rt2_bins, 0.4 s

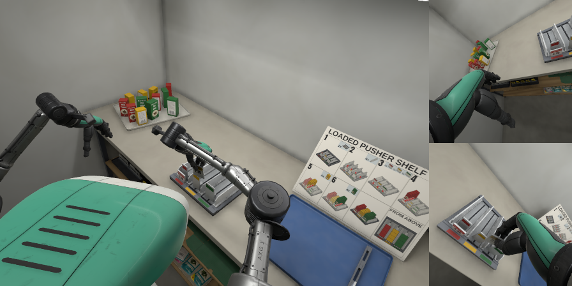R 581 45 152, -1 -10 -99, 95 -33 2, 1, tips 15 38 124, 24 54 125, 6 54 125, -10 42 56, -22 42 51. L 481 378 227, 0 0 -100, -100 0 0, 96, tips 15 12 123, 21 -106 124, 4 -106 125, -12 -107 122, -28 -104 102. Base. Camera -56 -194 772, 77 22 -60, 32 -95 6

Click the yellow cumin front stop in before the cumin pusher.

0 116 154 91 126 129 106 255 128 128 128 128 128 128 128 128 128 128 128 128 128 128 128 128 128 128 128 128 128 0 128 128 128 128 128 128 128 128 128 128 128 128 128 128 128 128 128 128
